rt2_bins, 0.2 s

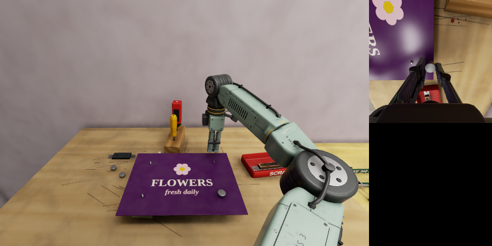R 799 -122 110, 0 0 -100, 100 -2 0, 23. Base. Camera 247 -1 514, 88 -1 -48, -1 -100 0

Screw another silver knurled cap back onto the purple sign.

0 114 128 129 128 129 196 229 128 128 128
